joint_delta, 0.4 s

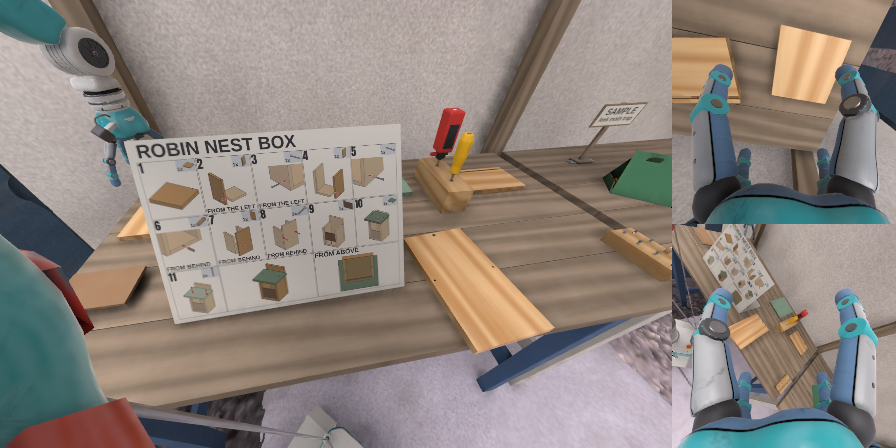R joints 37 66 17 104 -59 92 -110, 398 -326 1435, 27 85 -46, 94 -34 -6, 126, tips 0 -73 123, 72 0 123, 0 72 123, -72 0 123. L joints 49 97 -98 78 119 -44 -11, 285 685 989, 0 0 -100, -99 -17 0, 126, tips 0 73 123, 73 0 123, 0 -73 123, -73 0 123. Torso joints 643. Base. Head 35 42. Camera 144 48 1244, 61 43 -67, 57 -82 0

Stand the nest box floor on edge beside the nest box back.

Rt500500500r500500500 L450454494427563536605500t500500500i500500500m500501501r500500500 B500500500 E500500
